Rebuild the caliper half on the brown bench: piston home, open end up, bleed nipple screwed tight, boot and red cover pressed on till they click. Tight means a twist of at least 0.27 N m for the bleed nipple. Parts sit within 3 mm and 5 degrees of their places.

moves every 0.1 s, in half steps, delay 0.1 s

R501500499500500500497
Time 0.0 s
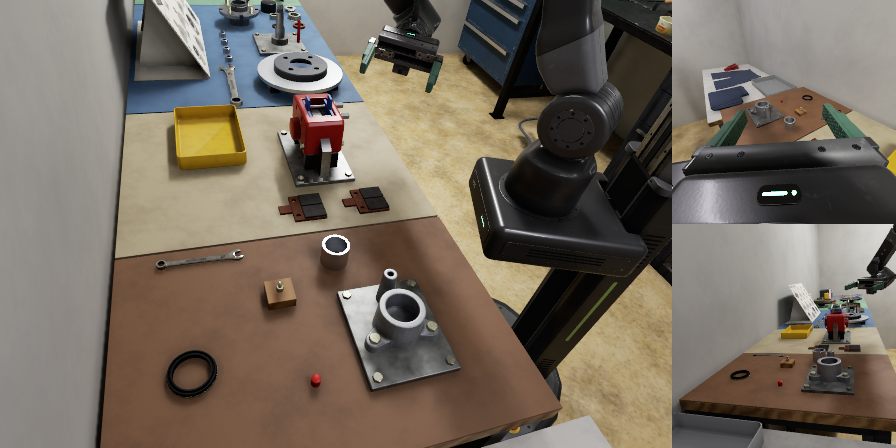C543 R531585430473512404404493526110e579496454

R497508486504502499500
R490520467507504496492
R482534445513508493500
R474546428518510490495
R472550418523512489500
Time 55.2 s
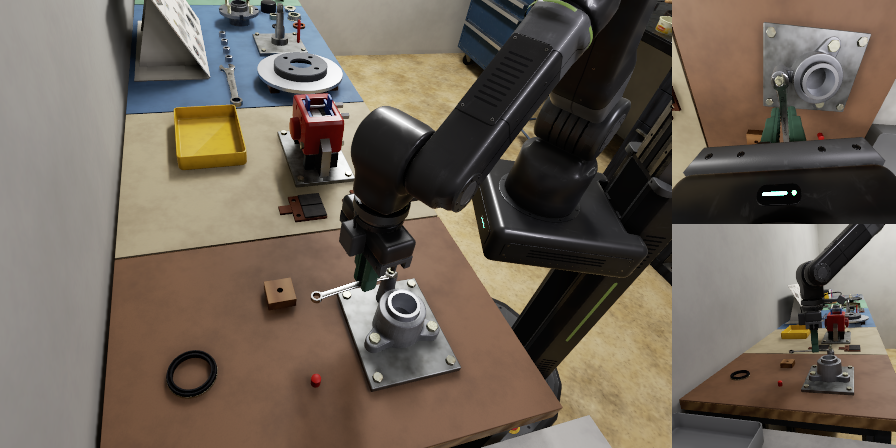C543 R520627349501600499544499410011e575502382

R504498504500498500500
hold
hold
R501498510501514499500
R498498516501528499500
R498498518500534500500
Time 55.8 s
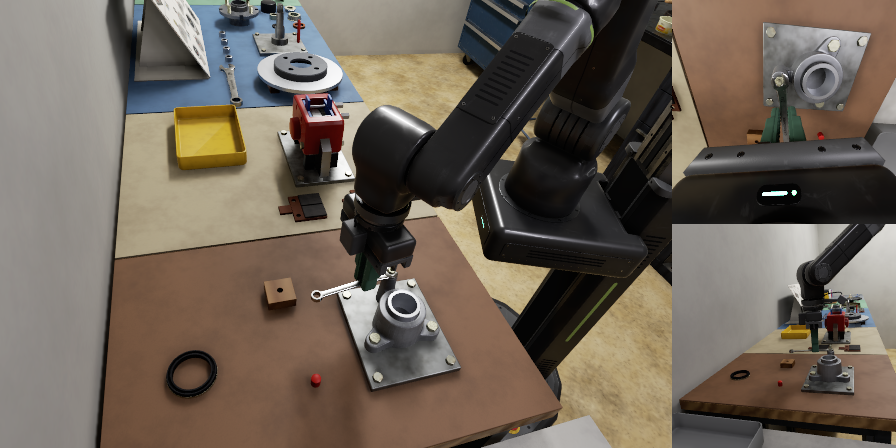C543 R520627349501600499541499409011e575502383

R500500520500534500500
R500500520501534499500
R501500521501534499500
R501500518503530500500
R503500517503522500500
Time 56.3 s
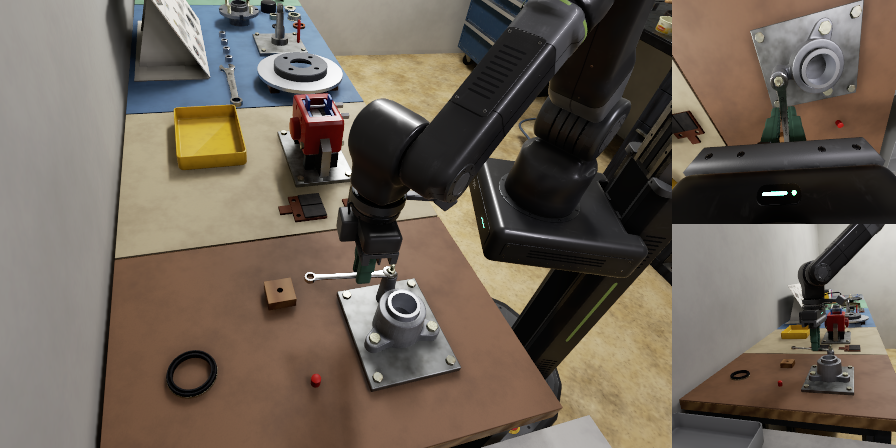C543 R519627352500600498513498401011e575501385

R503500514501512499500
hold
hold
R504500504504488499500
R504500499504474499500
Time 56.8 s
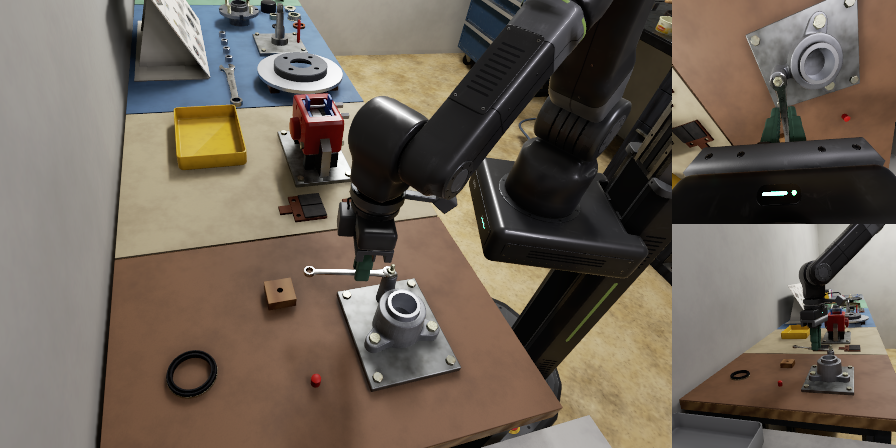C543 R519627353500600498504498400011e575501385

R501500496503476500500
R497498497
R486498497
R473498496
R459502504
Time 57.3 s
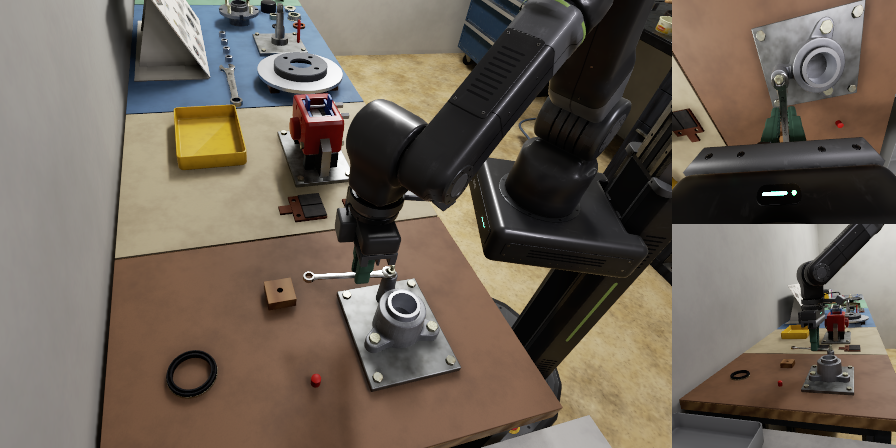C543 R518627352501600499517499401011e574502384

R446508517500496500500
R429516525500496500500
R415520531501496501500
R409522533501494501500
R406522533499494501500
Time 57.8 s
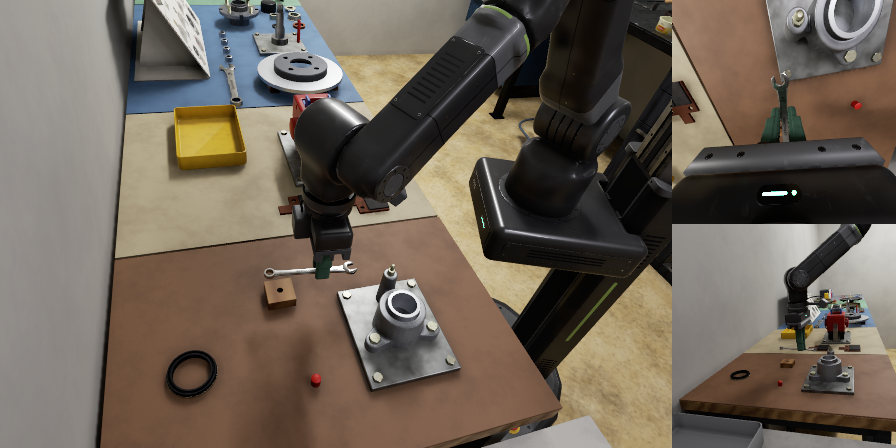C543 R501630356501600500520500402011e563508383

R406522533499494501500
R408522535500496503500
R409522533501496501500
R409520533501494501500
R409520533500494503500
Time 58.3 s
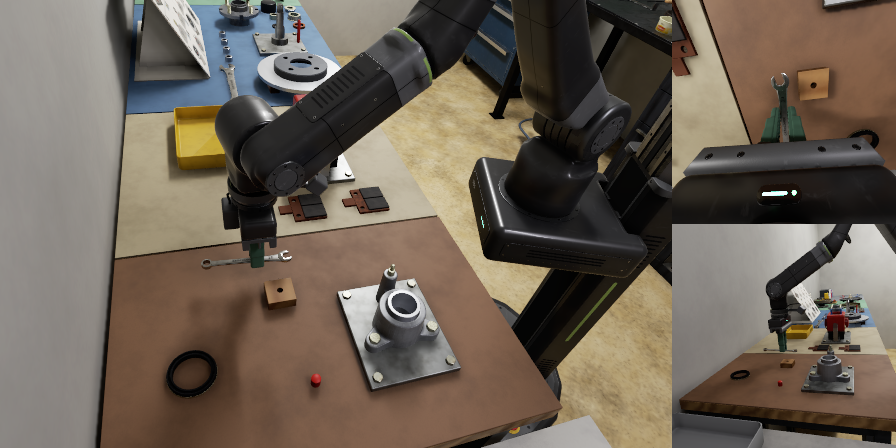C543 R476637364501600500525500403011e546521385

R416522532499496501500
R443528522
R473532510501498501500
R493522504
R501510501499500501510
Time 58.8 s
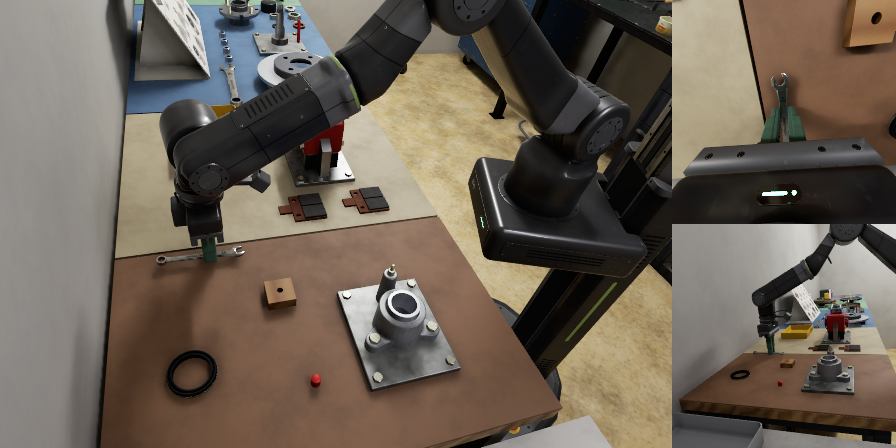C543 R458644371500600500528500404011e534534387

hold
R501498501
hold
hold
hold
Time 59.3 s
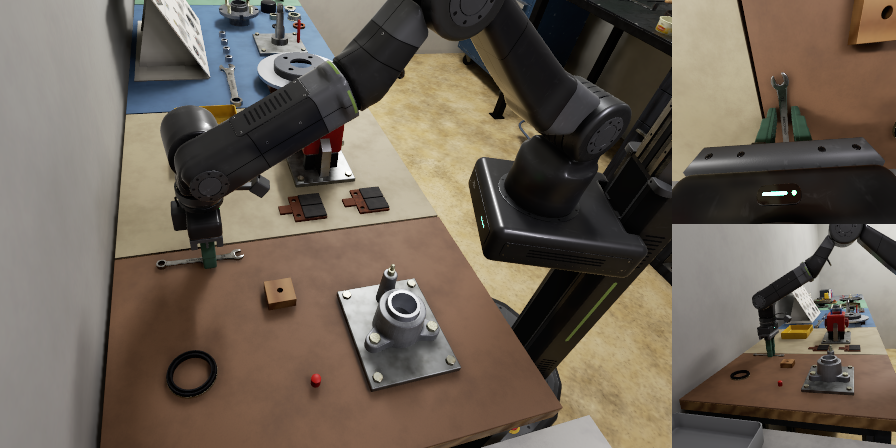C543 R458646371500600500528500404021e533535387

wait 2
R503470500499502499500
R504446493496510496509
R509450477489528489500
R512470460480546483517
R512488452476556479500
R513496451475558477509
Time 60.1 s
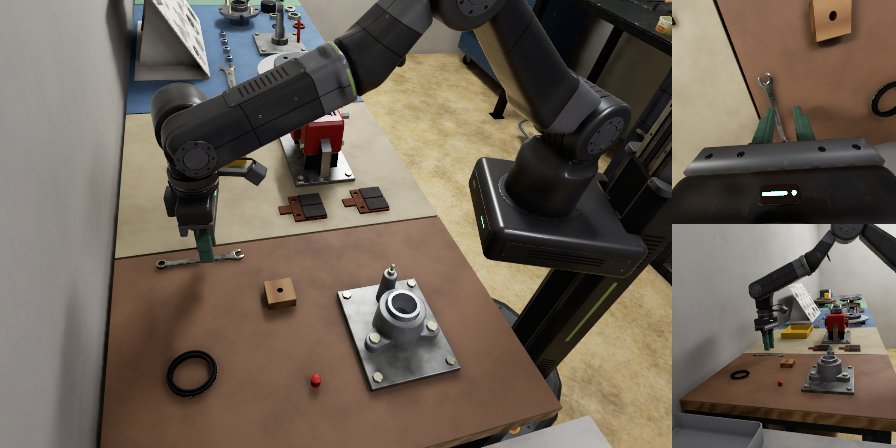C543 R459637366506599491509491401037e534533388

R513500451473558476500
R512500452473558476508
R512500452475558477500
R510498451475558477508
R507498451475556477500
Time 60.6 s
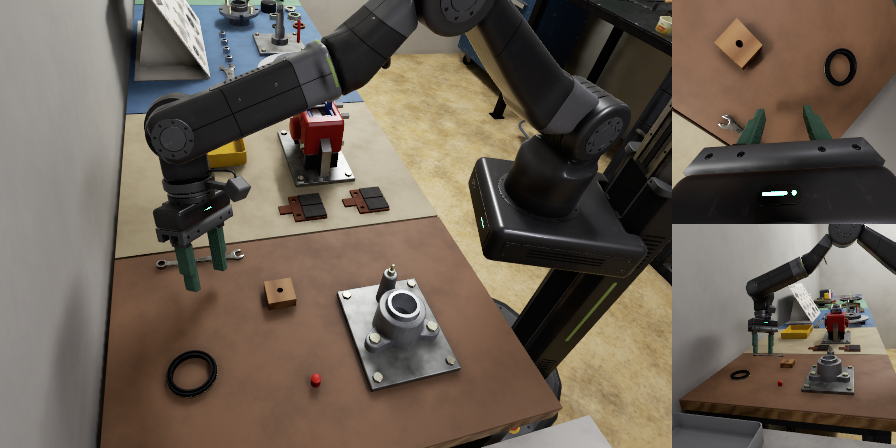C543 R461637352515591462453473416054e532535390

R506498452475556477508
R506498452475558477500
R506496452475558477508
R505498453476558479500
R503498455476558479508
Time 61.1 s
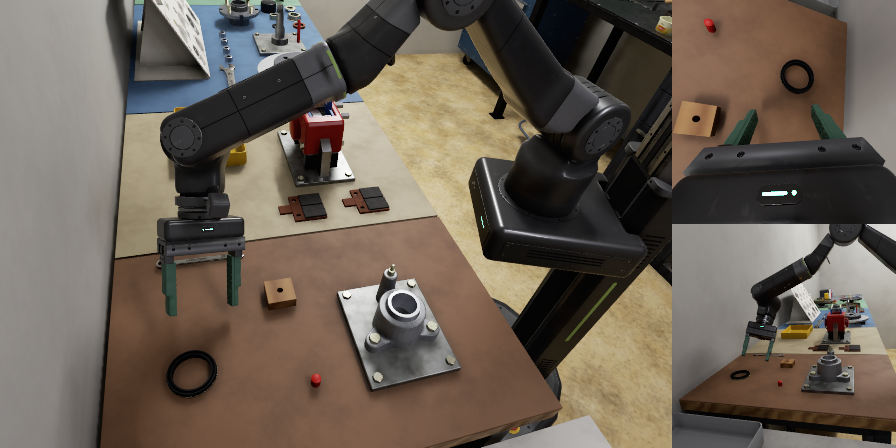C543 R463637338505577437412473460078e532534391

R505498456473556479500
R503498458473556479507
R503498460478554480500
R503498463479548481503
R502498473483536486500
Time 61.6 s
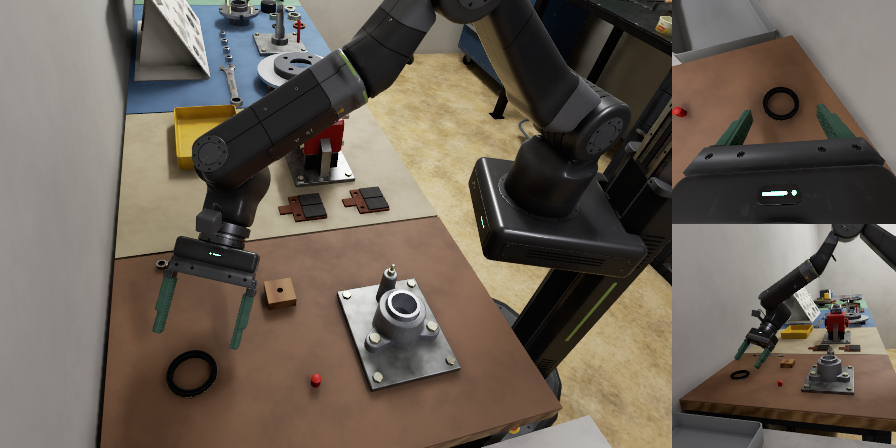C543 R463637326482563424402490515093e535531389

R502498484489524491500
R501496493496512496500
R501498499499504499500
hold
hold
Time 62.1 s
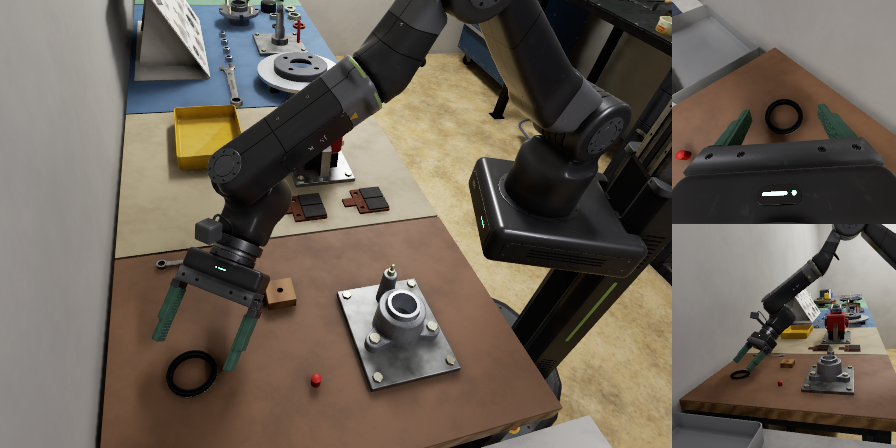C543 R463637322471558424406500535096e537530387

R503496503
hold
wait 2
R500512492500500500490
R499526482499500499482
R497530480
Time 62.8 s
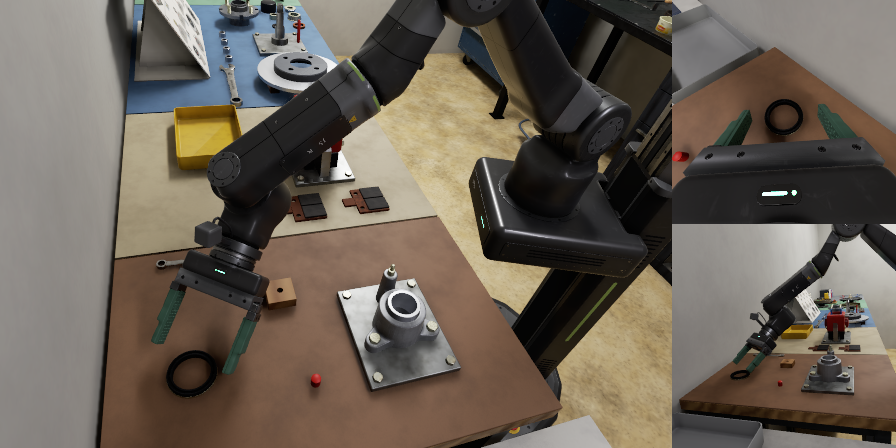C543 R463639320471558424406500535092e536531387

R499524487
R500512494
hold
hold
R503498503499500501460
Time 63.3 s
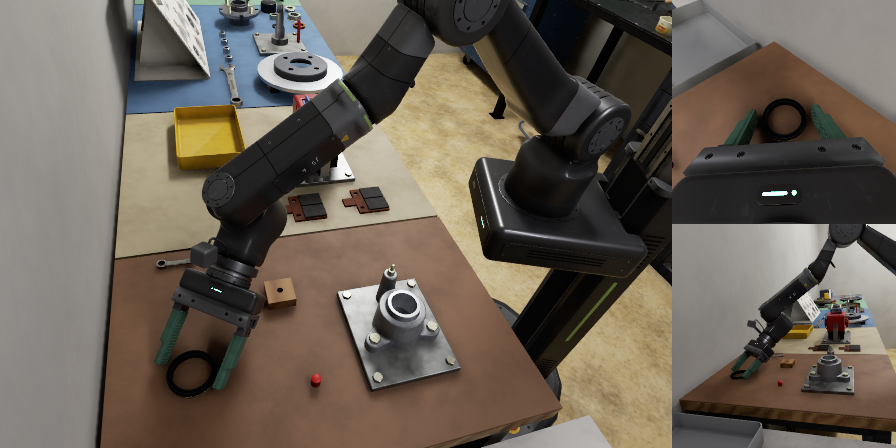C543 R462644318472558423406501535078e534536385

R503498503499500501460
R501498501500500500460
hold
R503498500500500500490
R504498501500502500490
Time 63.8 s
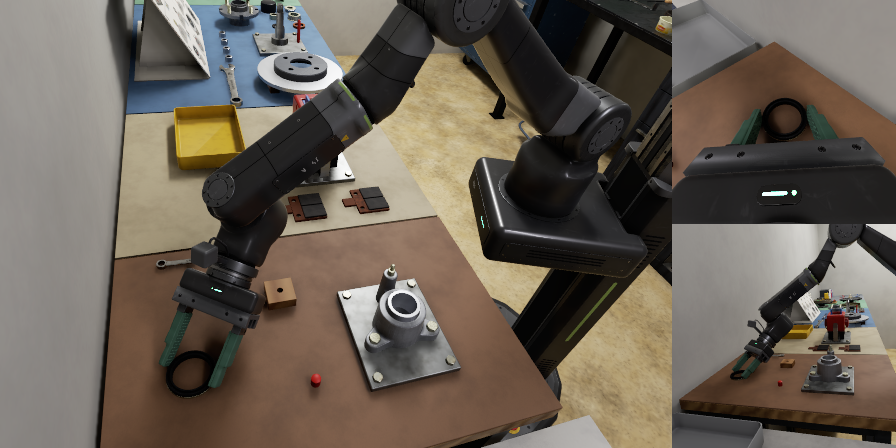C543 R462644318471557423406500535064e534536385

R503498503500500500490
hold
hold
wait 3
R504472501
R510444504
